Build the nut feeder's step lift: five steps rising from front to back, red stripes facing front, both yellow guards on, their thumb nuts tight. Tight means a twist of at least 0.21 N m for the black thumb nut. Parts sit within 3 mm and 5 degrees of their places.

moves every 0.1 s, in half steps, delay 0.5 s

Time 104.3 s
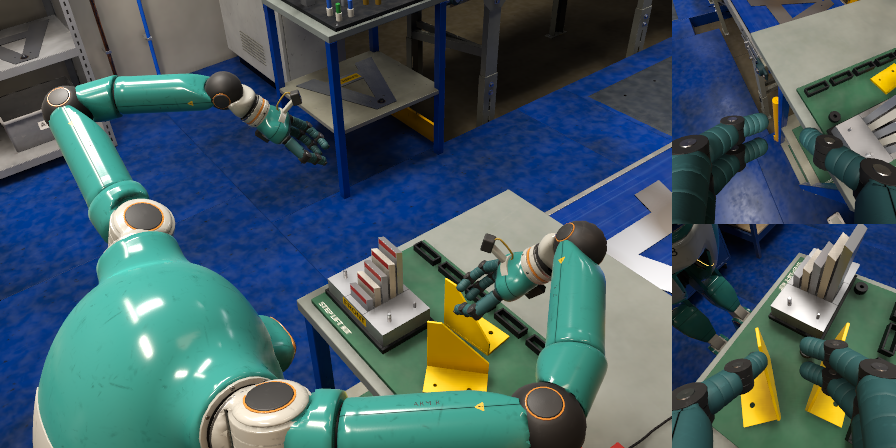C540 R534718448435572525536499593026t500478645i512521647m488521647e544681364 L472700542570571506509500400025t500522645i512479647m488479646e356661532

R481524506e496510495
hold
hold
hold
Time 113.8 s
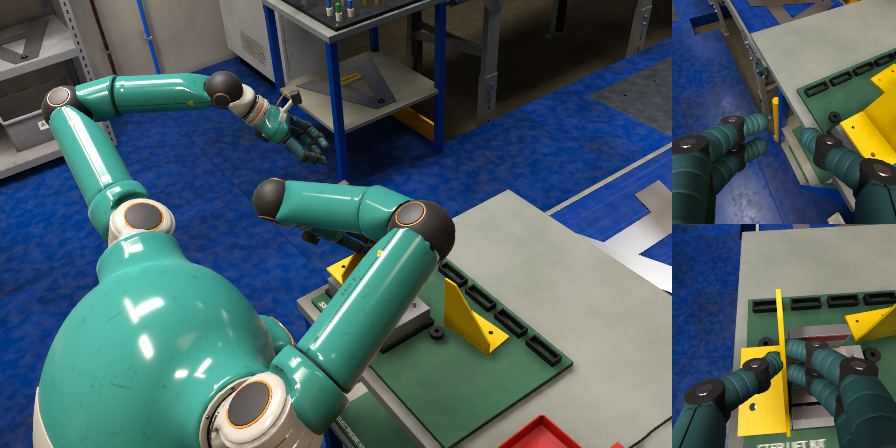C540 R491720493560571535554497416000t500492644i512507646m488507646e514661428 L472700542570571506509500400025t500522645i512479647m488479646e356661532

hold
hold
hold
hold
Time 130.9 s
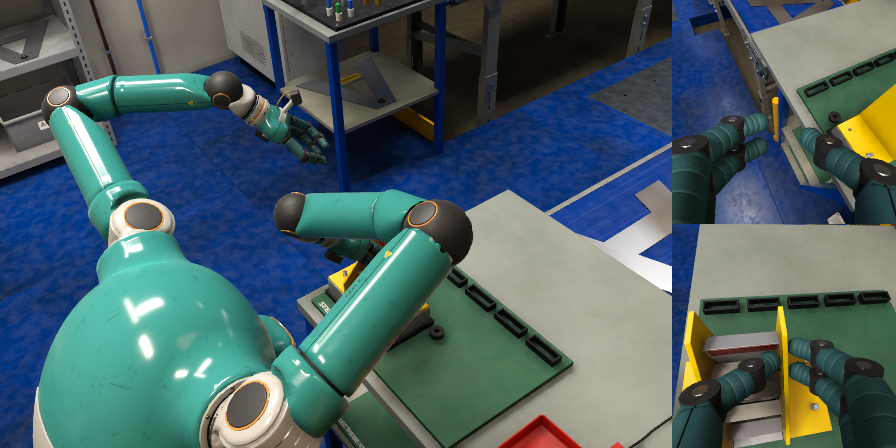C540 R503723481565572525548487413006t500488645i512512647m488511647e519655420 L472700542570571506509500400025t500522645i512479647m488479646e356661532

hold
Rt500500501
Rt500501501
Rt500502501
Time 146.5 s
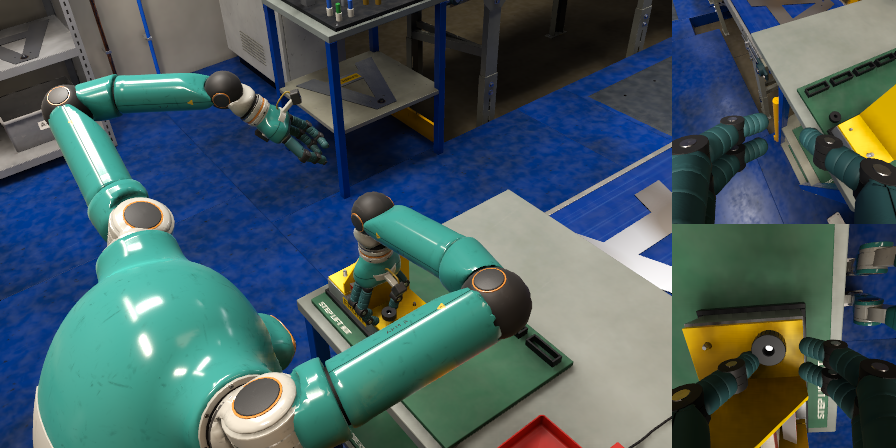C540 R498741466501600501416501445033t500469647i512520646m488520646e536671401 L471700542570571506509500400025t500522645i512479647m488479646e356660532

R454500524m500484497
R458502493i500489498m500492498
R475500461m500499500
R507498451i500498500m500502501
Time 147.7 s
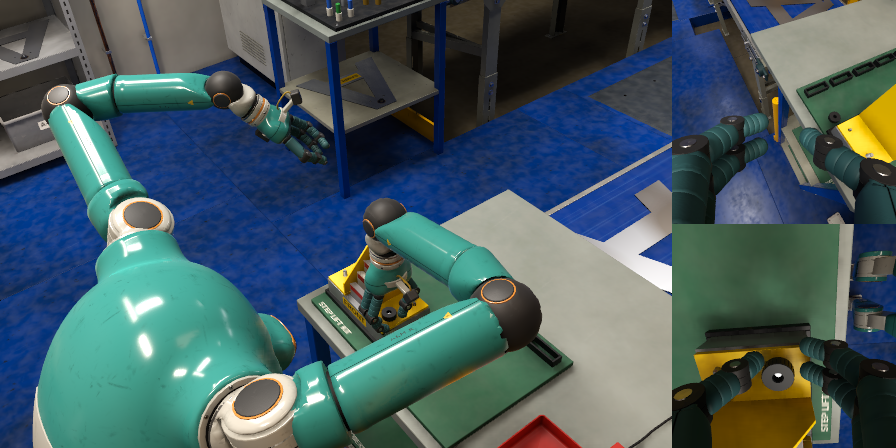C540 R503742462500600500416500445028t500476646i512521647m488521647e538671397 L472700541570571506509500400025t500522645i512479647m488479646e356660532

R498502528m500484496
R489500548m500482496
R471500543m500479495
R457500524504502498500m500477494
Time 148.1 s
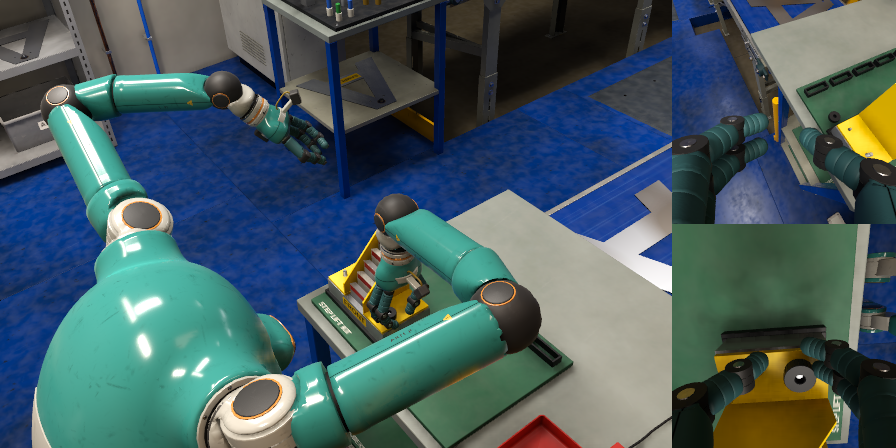C540 R506742464500600500417499445031t500478645i512522646m488531648e538672397 L471700542570571506509500400025t500522645i512479647m488479646e356660532

R461502490i500489498m500489497
R477502460i500492499m500504502
R507500451i500498500m500509503
R532502457t500503499m500509503
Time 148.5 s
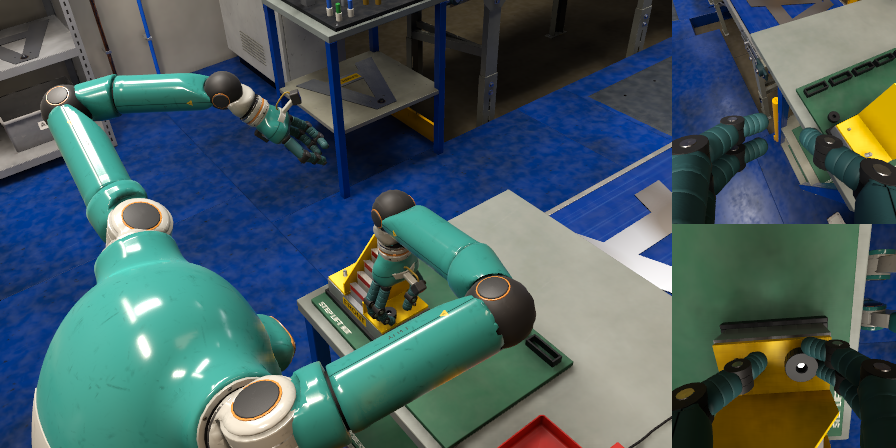C540 R504742468499600498417499445034t500477645i512526647m488532648e536672402 L471700541570571506509500400025t500522645i512479647m488479646e356660532

R544502482t500509498e512500472
R545500516t500508499i500501500e502498497
R522500542t500502500
R497500554
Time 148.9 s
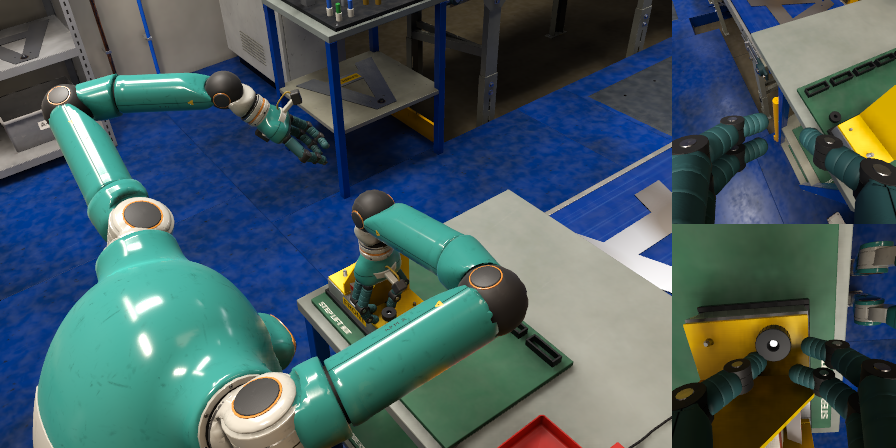C540 R497742467501600501416501445025t500474646i512521646m488512644e535671403 L472700542570571506509500400025t500522645i512479647m488479646e356660532

R472502544m500487498
R454500524t500499500m500484497
R458502491i500489498
R474500460i500491498m500499499
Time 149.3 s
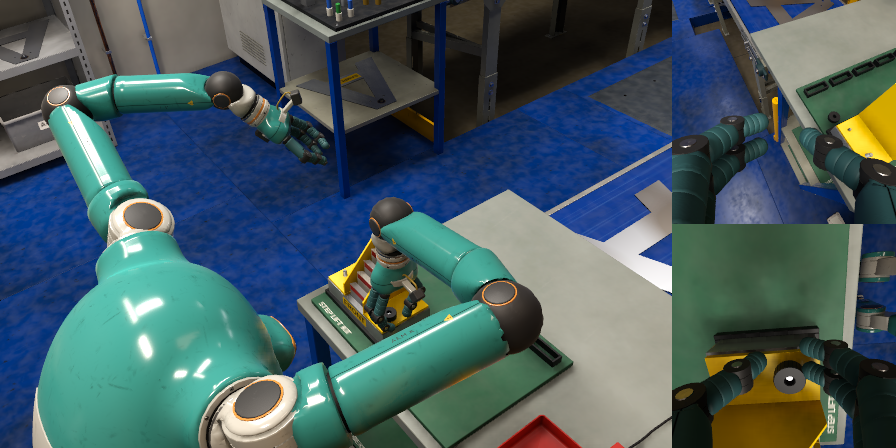C540 R505742464500600500416500445028t500478645i512521647m488526648e538671398 L472700541570571506509500400025t500522645i512479647m488479646e356661532

R507500451i500497500m500502501
R534502458i500500501
R544502482t500509498i500502500
R542500517t500508498i500501500
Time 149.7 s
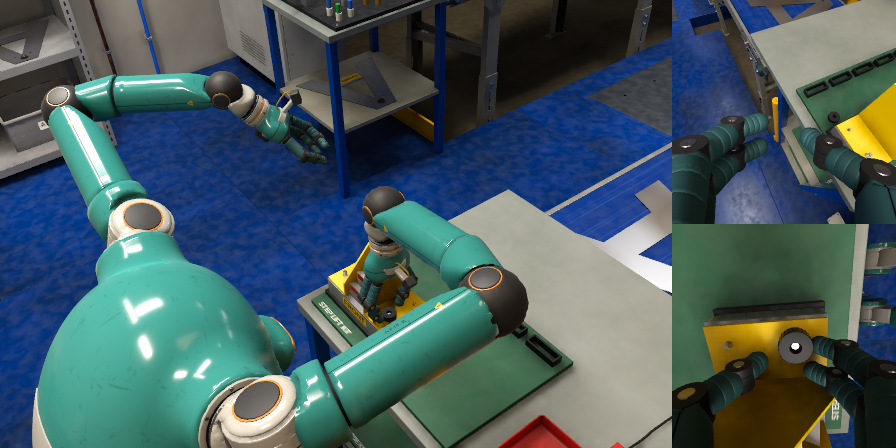C540 R500742470500600500416500445029t500478645i512527648m488522647e534672405 L472700541570571506509500400025t500522645i512479647m488479646e356661532

R522500542t500502500
R497500554
R473502542t500498500m500487497
R454502524t500499500m500484496
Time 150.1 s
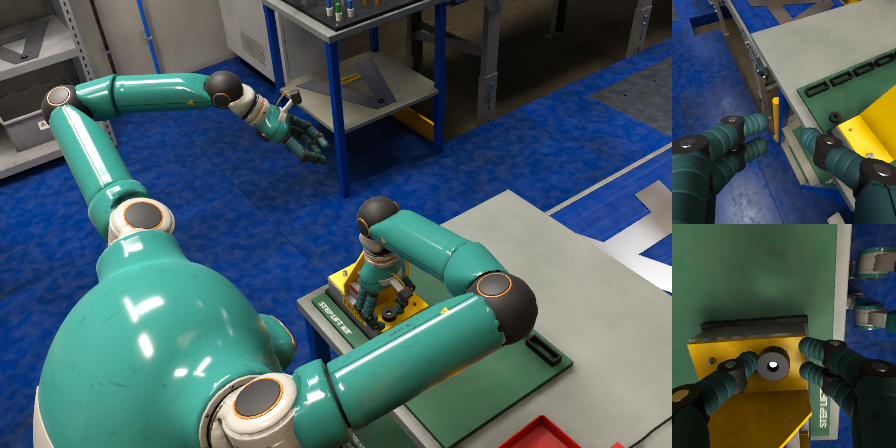C540 R500742463501600500416501445031t500472646i512520647m488521647e537671399 L472700542570571506509500400025t500522645i512479647m488479646e356661532

R460502492i500488498m500491498
R475500461i500491498m500499500
R507500451i500498499m500502501
R532502457i500501500m500503501e516494455
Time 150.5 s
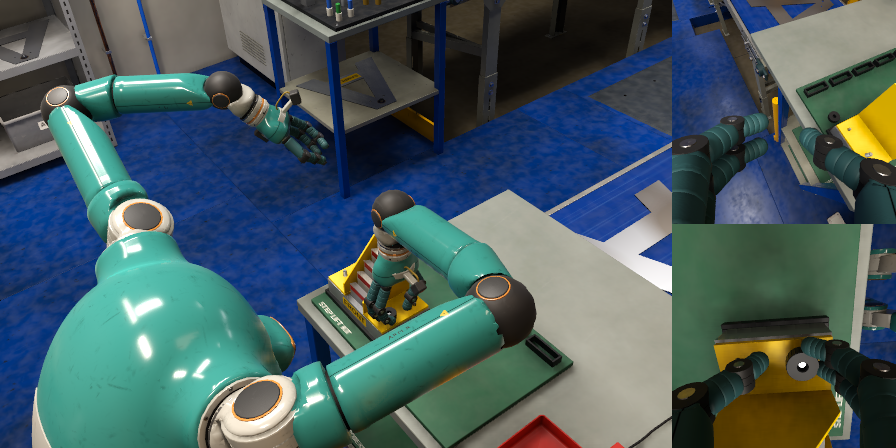C540 R504742468500600498417499445034t500478645i512526647m488533649e536672402 L471700541570571506509500400025t500522645i512479647m488479646e356661532

R544502482t500509499e511496469
R542500517t500507498
R522502542t500502499
R497500554m500495499
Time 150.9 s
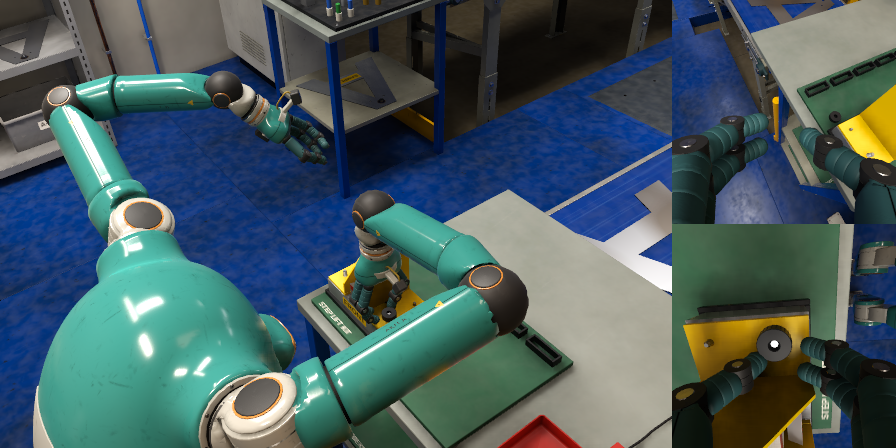C540 R497742468501600501416501445028t500475646i512521646m488519646e535672403 L471700542570571506509500400025t500522645i512479647m488479646e356661532

R472502541t500499501m500487498
R454500524m500484497
R456500497i500491499m500488498
R473500465i500491499m500498500
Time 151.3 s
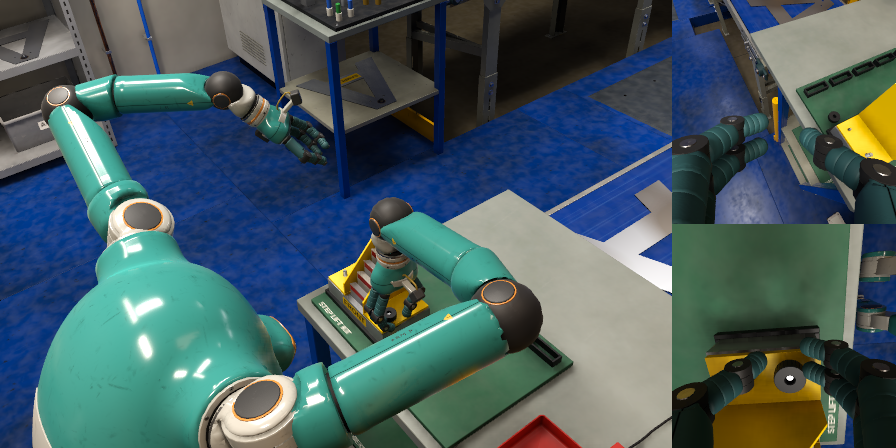C540 R505742464500600500416500445028t500478646i512521646m488526647e538671398 L472700541570571506509500400025t500522645i512479647m488479646e356661532

R506500453i500497500m500502501
R533502455i500501500
R547504477t500508498i500502500m500502500
R544500513t500507498
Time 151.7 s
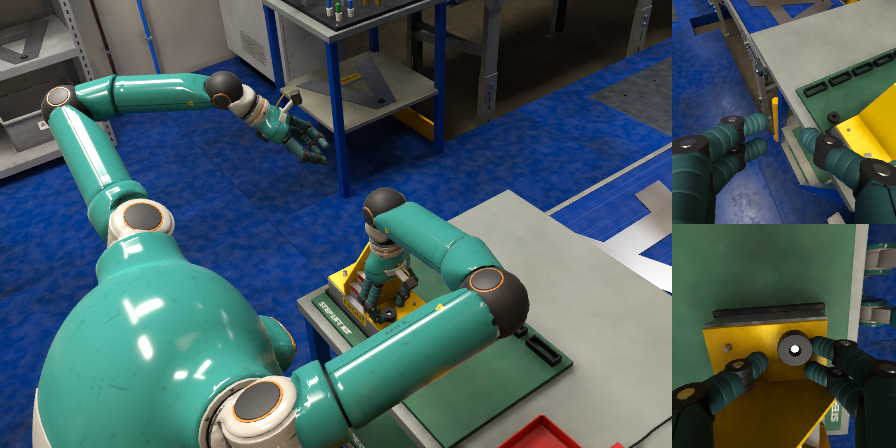C540 R500742470500600500417500445030t500478646i512527647m488522647e535672405 L472700541570571506509500400025t500522645i512479647m488479646e356661532

R522498542t500502499
R497500554
R472500544t500499500m500487498
R455498527504500501500m500483497
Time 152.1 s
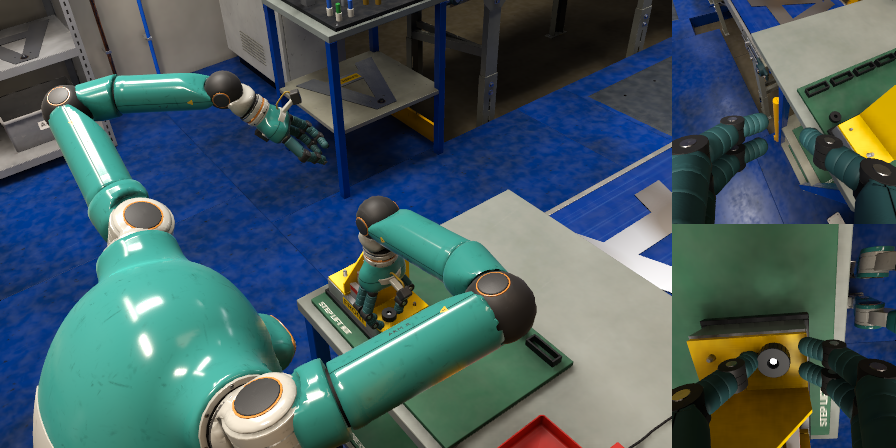C540 R500742463501600500417501445030t500472647i512520647m488520647e537671399 L471700542570571506509500400025t500522645i512479647m488479646e356661532

R459498518506486502500i500497499m500482496
R488500497501472498500i500494499m500494499
R511500481500466500500i500495499m500501500
R519500479500464500500m500504501e509494477
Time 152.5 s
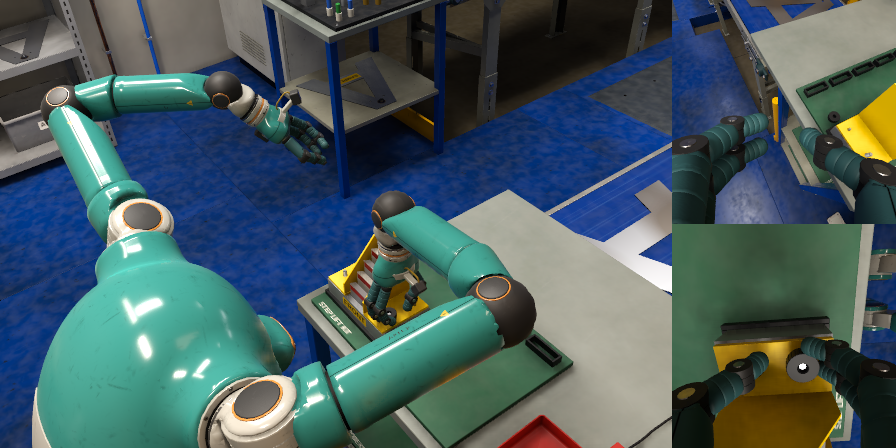C540 R505742468500600498417499445033t500478645i512523647m488534648e536673402 L471700541570571506509500400025t500522645i512479647m488479646e356661532

R515500489500464500500
R503500499500466500500
R500502500498480499500
R500500500i500500501
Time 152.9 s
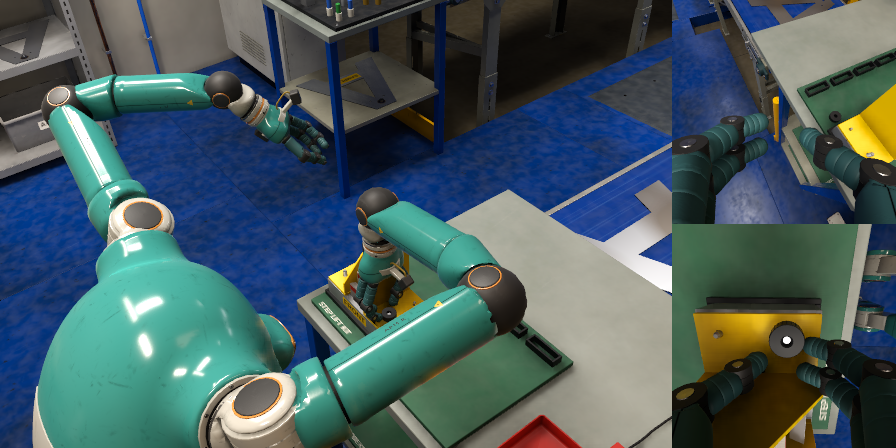C540 R499742470500600500424500436025t500478645i512523647m488517645e535673405 L471700542570571506509500400025t500522645i512479647m488479646e356661532

R500500500500498500500i500500501
hold
Ri500501499
Rt500504500i500494499m500501500
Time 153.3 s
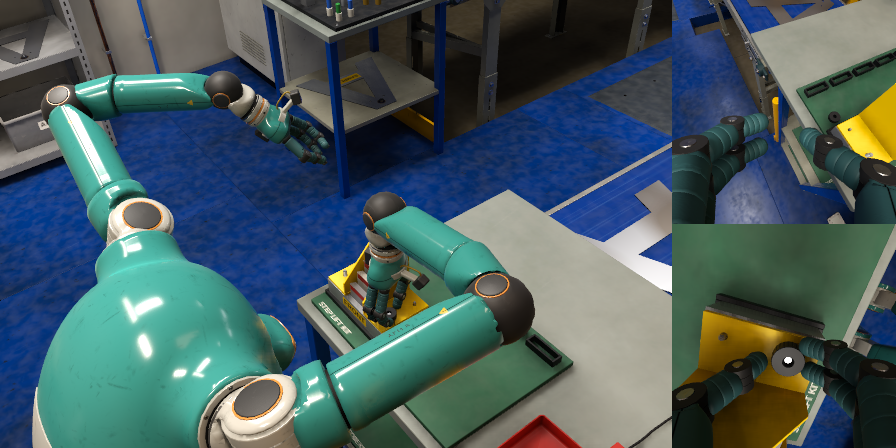C540 R501742467500600500443500418026t500478645i512520646m488522646e536672401 L471700542570571506509500400025t500522645i512479647m488479646e356660532

hold
Rt500504500i500499500
Rt500504500i500501500
Rt500505498i500494498m500496499
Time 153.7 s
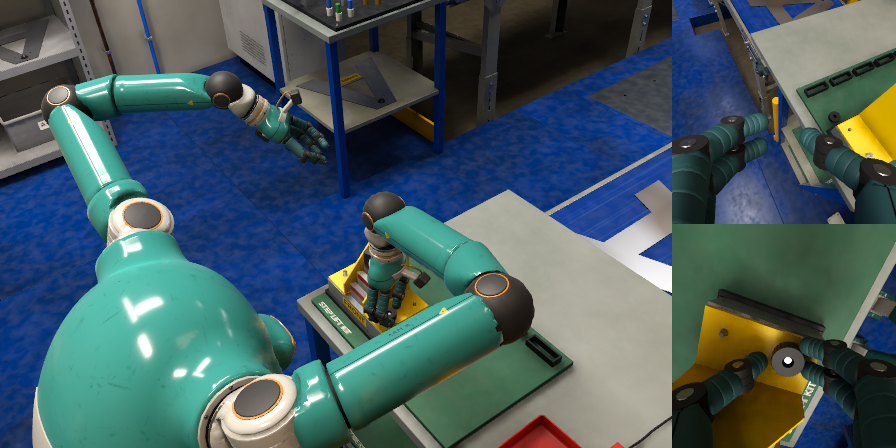C540 R501742467500600500446500416026t500478645i512521647m488522646e536672402 L472700542570571506509500400025t500522645i512479647m488479646e356660532

Rt500515493i500484494m500487496
Rt500517492i500482493m500485495
R500500500t500518492i500482493m500485495
Rt500519491i500482493m500485495
hold
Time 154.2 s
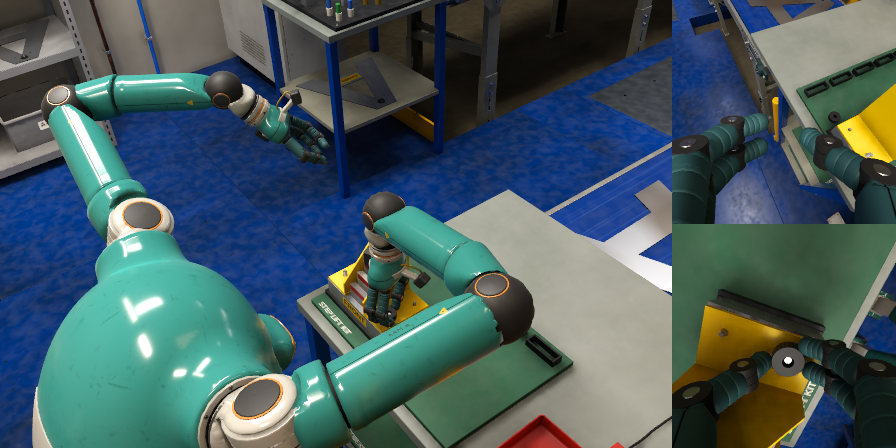C540 R501742467500600500446500416022t500482646i512520647m488522646e536672402 L472700542570571506509500400025t500522645i512479647m488479646e356660532

R500500500500502500500
R500500500500514500500t500522489i500480492m500483494
R500500500500524500500t500525487i500478491m500481493
R500500500500528500500t500527485i500476490m500479492
R500500500502530501500m500478491
R499500502503530499500i500478490
R499498502501528498500
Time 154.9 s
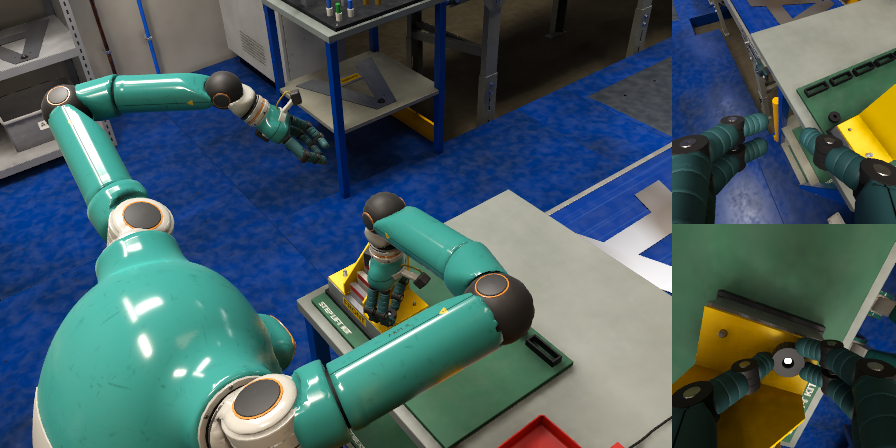C540 R501742467500600500445500417018t500483644i512517646m488520646e536672402 L472700542570571506509500400025t500522645i512479647m488479646e356660532

R498498503500528500500
R498498503502528501500
R497498505502522501500
R498498506500516500500i500481491m500477490
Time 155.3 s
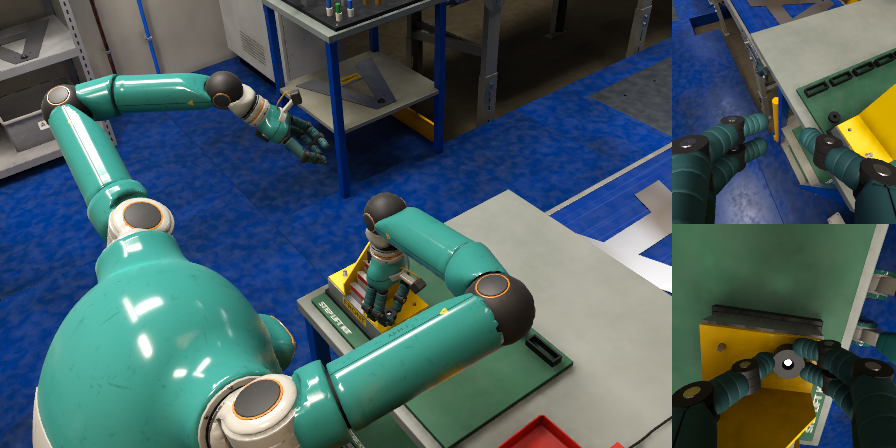C540 R502742466500600500428500430016t500484644i512515646m488520646e536672401 L472700542570571506509500400025t500522645i512479647m488479646e356660532

R498498506500514500500
R499500502500498500500
hold
hold
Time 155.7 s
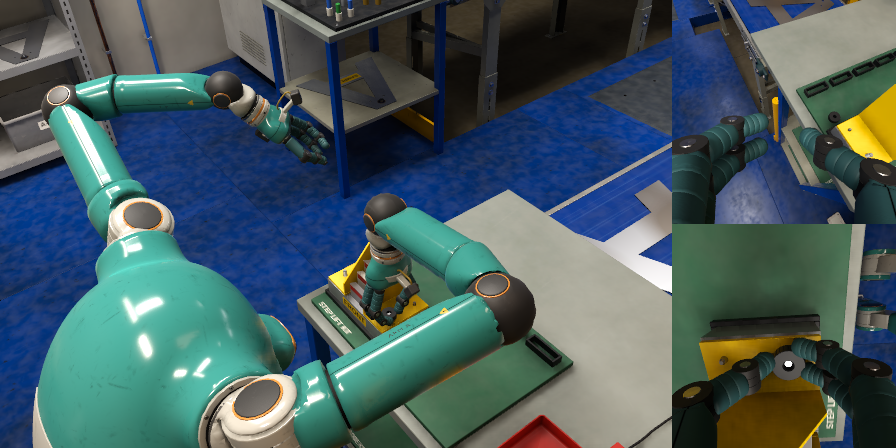C540 R502742466500600500416500445016t500484644i512514646m488520646e536672401 L472700542570571506509500400025t500522645i512479647m488479646e356660532

hold
hold
R500500500t500520490i500486494m500481493 L515508489498498506500t500505500i500495500m500496500
R504502498498502499500t500507497i500495498m500493498 L531516475497496515500m500495500
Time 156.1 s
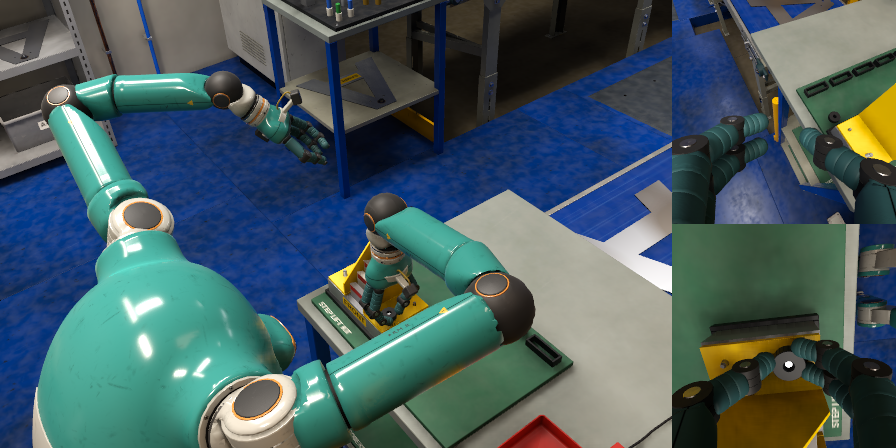C540 R502742466500600499415500447015t500485644i512514645m488521646e536672401 L472700542570571506509500400025t500522645i512479647m488479646e356660532

Rt500499500i500501500m500501500 L548524465495494525500
Rt500498500i500502500m500502500 L557526459492492536500t500502500
R503502499500500500500t500497500i500503500m500502500 L562528455491490542500
R503498499t500496500i500504500m500503500 L561528457490488546500
R503480495t500494501i500509501m500504500 L561530457491488549500e665508513
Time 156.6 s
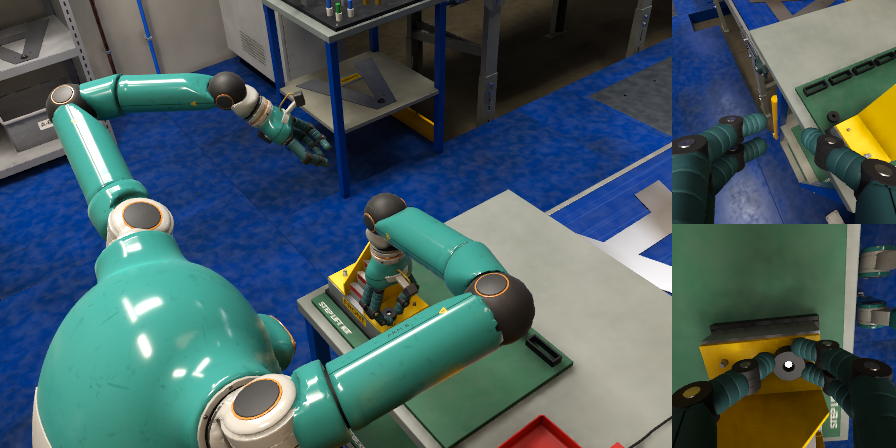C540 R502742466500600499415500447016t500484644i512514645m488521646e536672401 L474701540568573506510499401030t500524645i512477647m488477646e358661533

R506460492500498500500t500494501i500508501m500504500 L561530457491488549500e661506494
R514452483498492499500m500502500 L559530456492488548500e654506477
R522454474495482497500i500502500m500498500 L558534455492490548500
R535462463490466493500m500497500 L558540457494490544500
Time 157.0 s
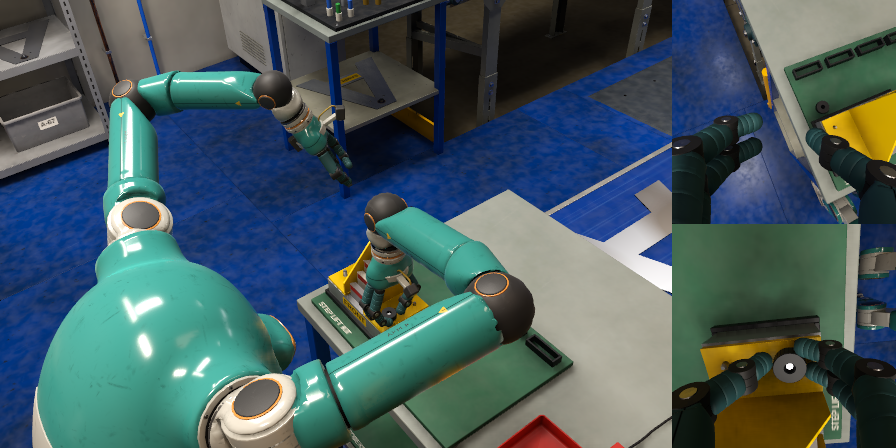C540 R502743466501600498415500447022t500481644i512517646m488525646e536672401 L485707531544590504516497401036t500527645i512474647m488474646e383667545

R545466456486452488500 L553550461493490539500
R546468454486444485500 L540564469494494523500
R542470456487440484500 L526580479
R539470457488438482500 L512590489
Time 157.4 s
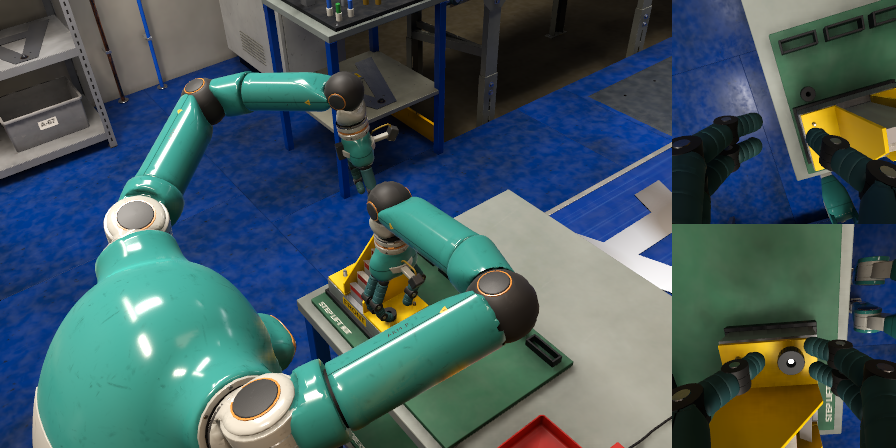C540 R505734463502600497417500444034t500475645i512525647m488528646e536668398 L497714521508600499526497404036t500527645i512474647m488474646e418669545

R538472458490436479500 L502590494
R540474459493436478500 L497572498
R538474458496436478500 L496548499
R535474459497436476500 L497524498
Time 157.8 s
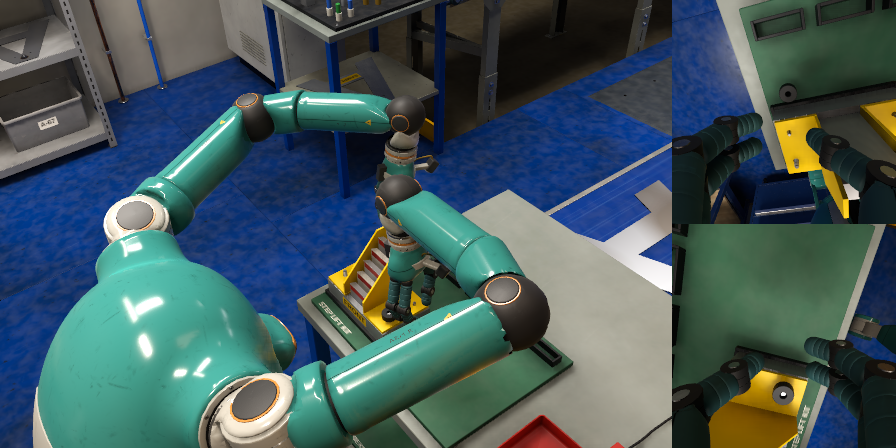C540 R515727453513599491443500418033t500475645i512525646m488526646e537663391 L507726513485599494532500405036t500527645i512474647m488474646e442674535

R537476460500434476500e498486411
R538478458503434478500
R539476457506434480500
R539476457509436480500
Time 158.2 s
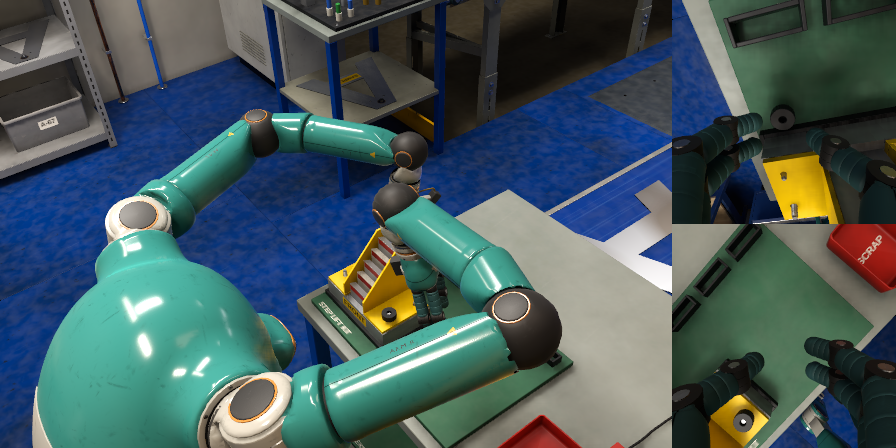C540 R524721445531595496488500401033t500475645i512525646m488526646e538659381 L507743512485599495532500405036t500527645i512474647m488474646e444683535

R542474456512436482500
R543476454513434485500
R543476454515436486500
R541476458516444487500t500499500
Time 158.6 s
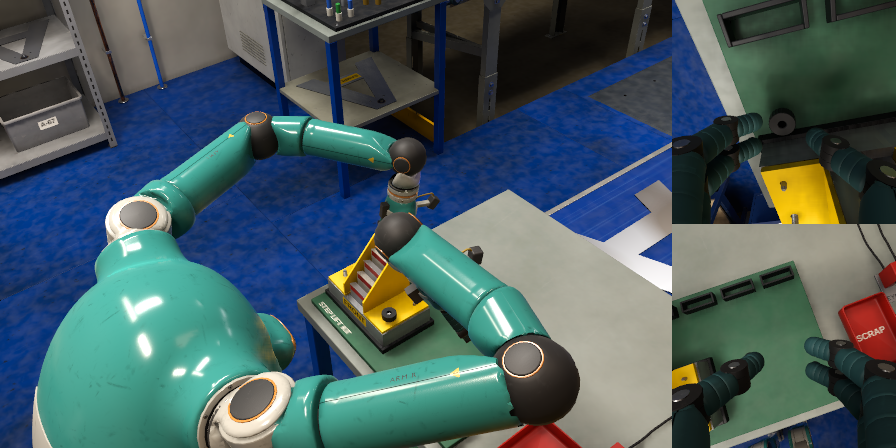C540 R532715436544588517537500407033t500475645i512525646m488526646e538657362 L507745512486599495532500405036t500527645i512474647m488474646e443684535

R539476461514450490500
R538478463513454492500
R539478464513458495500
R540478462513460495500
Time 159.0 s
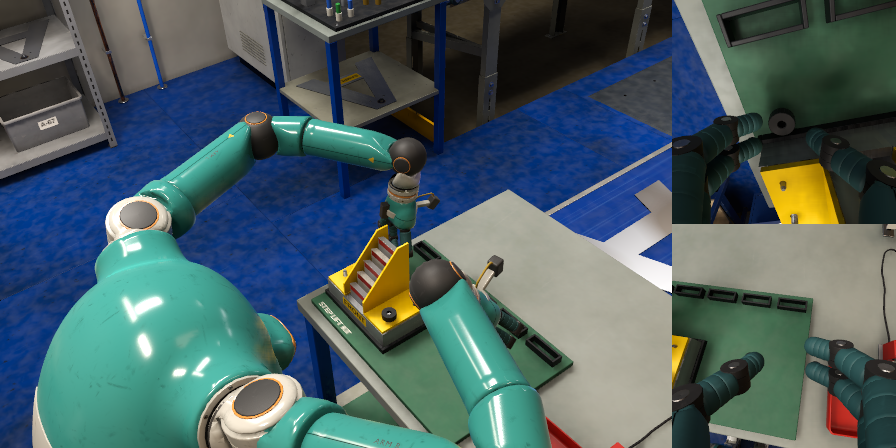C540 R541710427539580546577500436033t500475645i512525646m488526646e528661330 L507745512486599495532500405036t500527645i512474647m488474646e443684535

R536478464512466496500
R530482470509472497500
R521488480507482497500
R509494494
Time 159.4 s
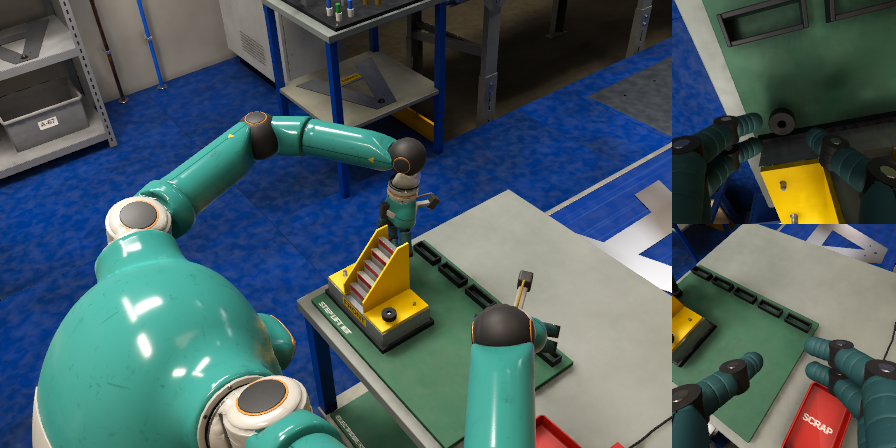C540 R549705420523571566594500467034t500474645i512525646m488526646e512662311 L507745512486599495532500405036t500527645i512474647m488474646e443684535

hold
hold
L500502500i500501500
L498514499501502503500t500498500i500502500m500502500
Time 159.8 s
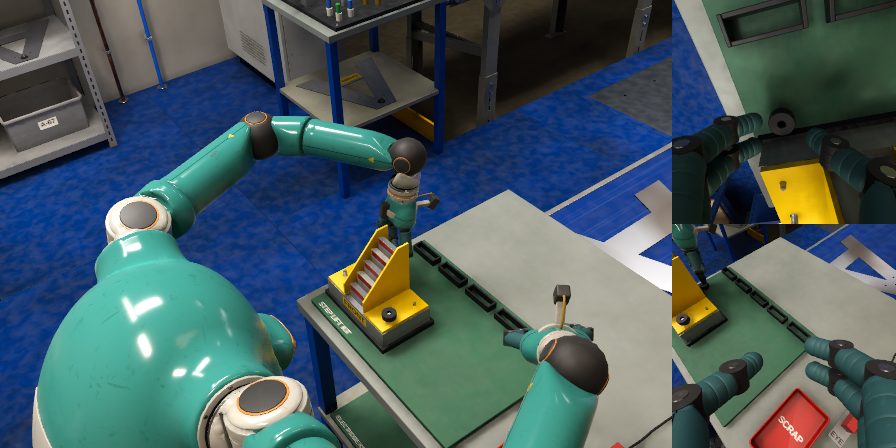C540 R556700413508565576599500489034t500474645i512525646m488526646e508663307 L507745512486599495532500405036t500527645i512474647m488474646e443684535

L497526498t500491498i500507499m500507499
L495528497t500497500i500502500m500502500
L494526498t500491497i500508498m500507498
L496524499t500503501i500498500m500498500
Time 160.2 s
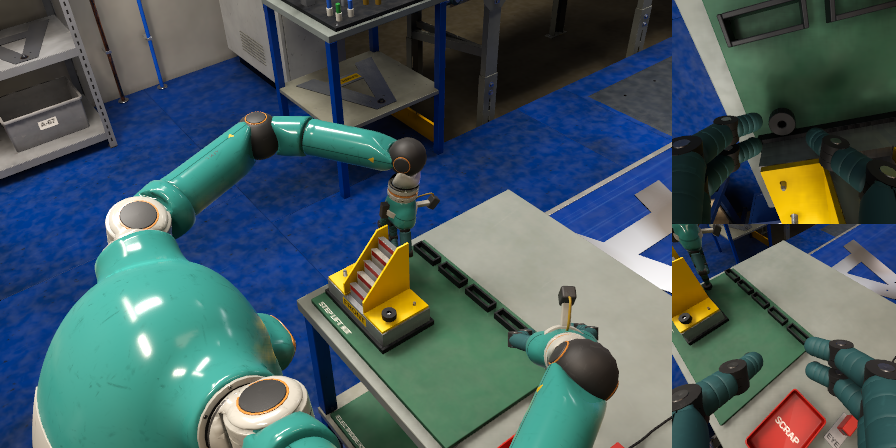C540 R557700412507564576600500491034t500474645i512525646m488526646e508663307 L507745512486599495532500405036t500527645i512474647m488474646e443684535

L497520501m500498501
L498512499
hold
hold
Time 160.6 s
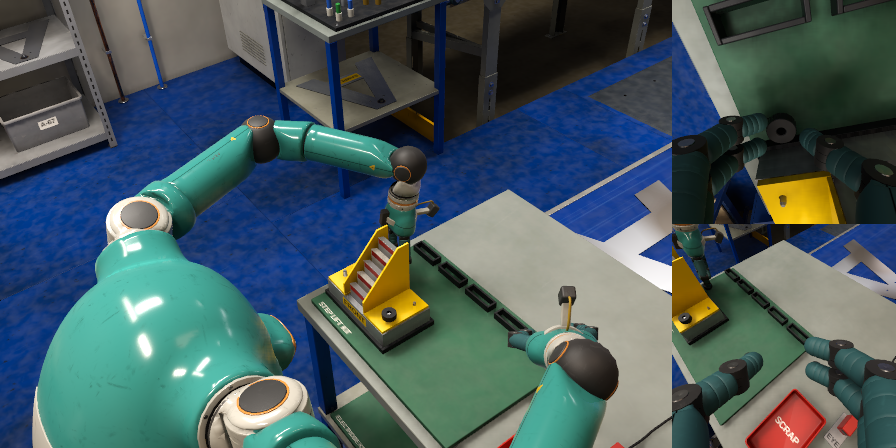C540 R557700413507564576600500491034t500474645i512525646m488526646e508663307 L506750511484599495531500405026t500522645i512478646m488478646e444687535

L501502498
L501504498
L500504500499498502500
hold
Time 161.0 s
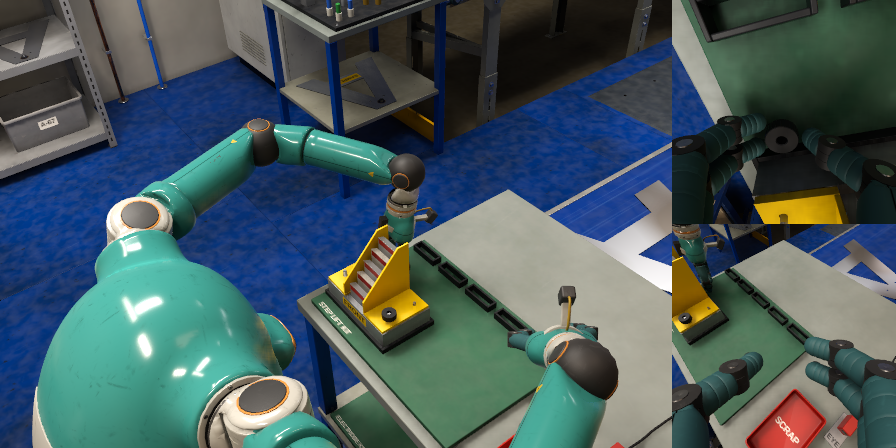C540 R556700413507564576600500491034t500474645i512525646m488526646e508663307 L506754511484599495531500405030t500524645i512477646m488477647e443689535

L500500500500500500500
hold
Lt500496500i500503500m500504500
Lt500495500i500504500m500505500
Lt500495500m500505500
